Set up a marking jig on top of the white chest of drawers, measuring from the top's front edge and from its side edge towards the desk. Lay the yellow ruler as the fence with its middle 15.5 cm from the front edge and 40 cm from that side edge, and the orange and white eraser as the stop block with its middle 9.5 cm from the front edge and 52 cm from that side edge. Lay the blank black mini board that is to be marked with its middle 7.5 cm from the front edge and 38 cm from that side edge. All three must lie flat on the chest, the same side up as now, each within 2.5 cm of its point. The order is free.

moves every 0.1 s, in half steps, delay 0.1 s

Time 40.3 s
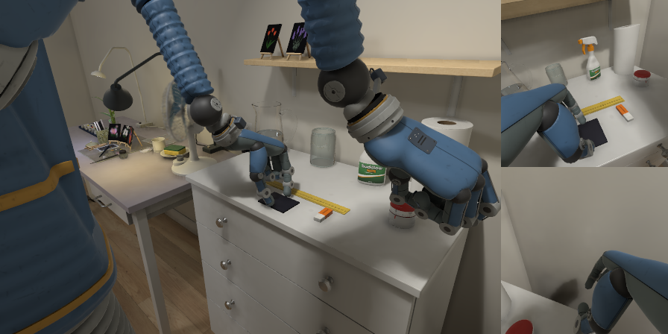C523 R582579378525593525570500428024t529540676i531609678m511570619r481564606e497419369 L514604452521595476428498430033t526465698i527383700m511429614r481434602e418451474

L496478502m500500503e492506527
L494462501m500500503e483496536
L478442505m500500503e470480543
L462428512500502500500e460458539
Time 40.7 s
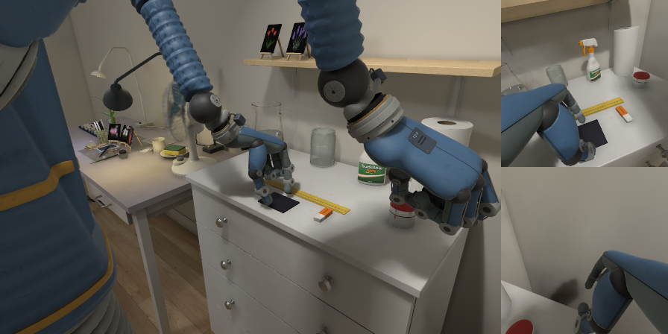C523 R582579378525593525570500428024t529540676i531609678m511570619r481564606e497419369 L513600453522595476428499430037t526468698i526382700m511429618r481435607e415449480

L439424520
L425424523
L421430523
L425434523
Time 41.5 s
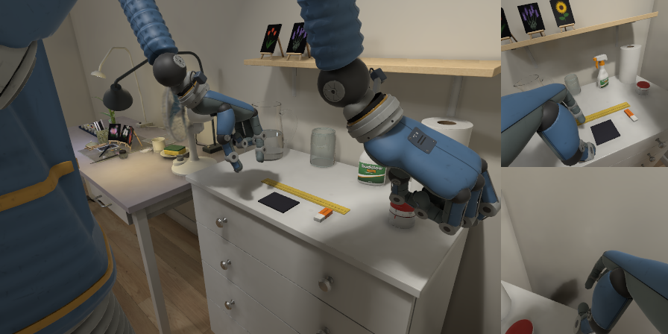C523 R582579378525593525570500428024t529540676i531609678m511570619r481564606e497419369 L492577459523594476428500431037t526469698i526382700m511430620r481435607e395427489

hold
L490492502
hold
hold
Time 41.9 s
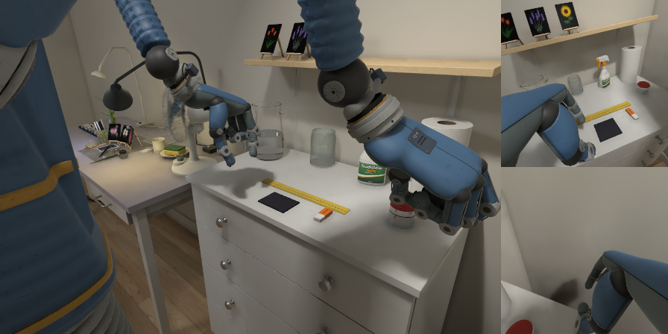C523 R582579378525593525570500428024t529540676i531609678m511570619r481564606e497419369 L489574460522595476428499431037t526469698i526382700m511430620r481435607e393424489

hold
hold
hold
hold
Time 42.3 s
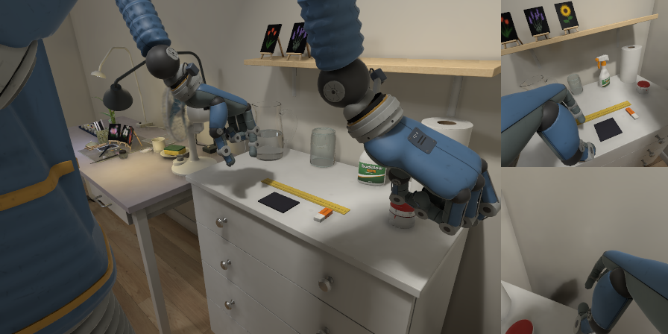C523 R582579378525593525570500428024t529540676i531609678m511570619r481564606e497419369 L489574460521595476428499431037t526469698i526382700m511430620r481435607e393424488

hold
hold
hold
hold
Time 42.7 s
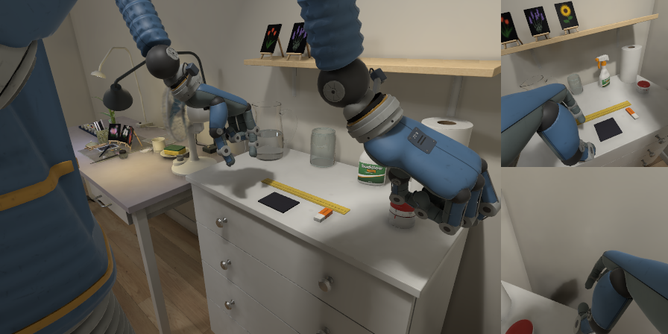C523 R582579378525593525570500428024t529540676i531609678m511570619r481564606e497419369 L489574460521595476428499431037t526469698i526382700m511430620r481435607e393424488

hold
hold
hold
hold
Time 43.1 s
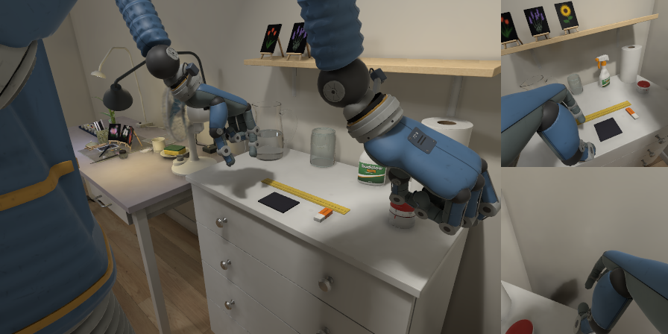C523 R582579378525593525570500428024t529540676i531609678m511570619r481564606e497419369 L489574460521595476428499431037t526469698i526382700m511430620r481435607e393424488

done
